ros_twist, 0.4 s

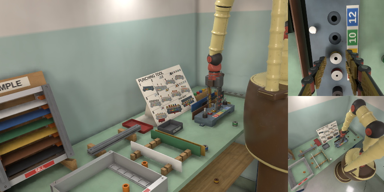R 474 30 901, -1 0 -100, -94 -35 1, 42. Base. Camera -640 997 1483, 86 -40 -33, -44 -89 -7

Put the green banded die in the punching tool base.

twist: {linear: {x: -0.161, y: -0.027, z: 0.115}, angular: {x: 0.00, y: 0.00, z: 0.00}}
gripper: {position: 0.042}
cmd_vel: {linear: {x: 0.000, y: 0.000}, angular: {z: 0.000}}
